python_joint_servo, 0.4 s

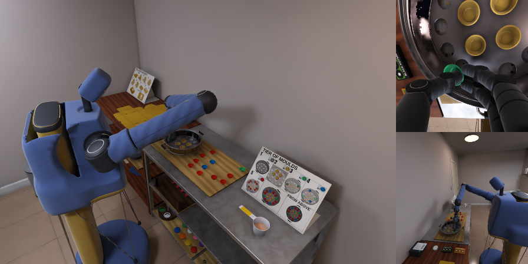R joints 112 7 -109 115 -54 8 -66, 574 218 83, 1 24 -97, -7 -97 -24, 0, tips 0 -10 176, 15 8 177, -15 8 177. Torso joints 584. Base. Camera 60 -1252 1093, 39 76 -52, 90 -44 2
arm.servo_j([1.952, 0.118, -1.895, 2.007, -0.937, 0.135, -1.150])
arm.gripper.move(0.000)
arm.move_thumb(0.000, -0.010, 0.176)
arm.move_index(0.015, 0.008, 0.177)
arm.move_middle(-0.015, 0.008, 0.177)
torso.move(0.584)
base.move(0.000, 0.000, 0.000)

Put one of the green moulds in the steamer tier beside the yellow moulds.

arm.servo_j([1.921, 0.111, -1.915, 1.998, -0.928, 0.102, -1.164])
arm.move_thumb(0.000, -0.007, 0.175)
arm.move_index(0.015, 0.006, 0.176)
arm.move_middle(-0.015, 0.006, 0.177)
